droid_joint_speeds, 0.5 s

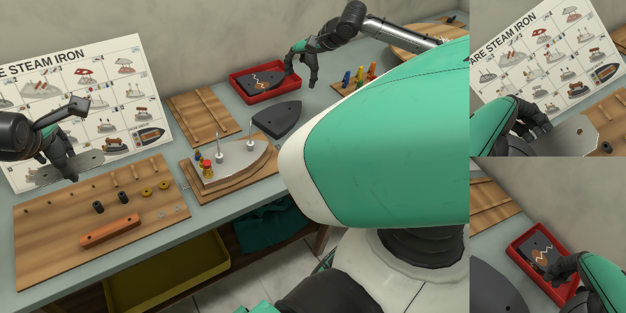R joints 82 80 -59 108 72 -69 29, 554 -370 139, 0 -1 -100, 100 0 0, 69, tips 15 5 125, 23 89 126, 6 89 126, -10 40 66, -21 39 59. L joints 120 66 -93 103 87 -66 30, 580 250 200, -2 -9 -100, -98 20 0, 47, tips 16 -16 125, 20 -78 126, 4 -78 125, -13 -78 122, -28 -75 109. Torso joints 172. Base. Camera 73 240 655, 53 -40 -75, -63 -78 -2

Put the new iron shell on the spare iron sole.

[-0.09, -0.03, -0.04, 0.01, -0.08, 0.11, 0.03, 0.11, 0.000, -0.009, 0.000, 0.000, 0.013, 0.000, 0.000, 0.013, 0.000, 0.000, 0.000, 0.000, 0.000, 0.000, 0.000, 0.00, 0.00, 0.00, 0.00, 0.00, 0.00, 0.00, 0.66, -0.002, 0.000, 0.000, 0.000, 0.000, 0.000, 0.000, 0.000, 0.000, 0.000, 0.000, 0.000, 0.000, 0.000, 0.000, 0.000, 0.000, 0.000, 0.000]
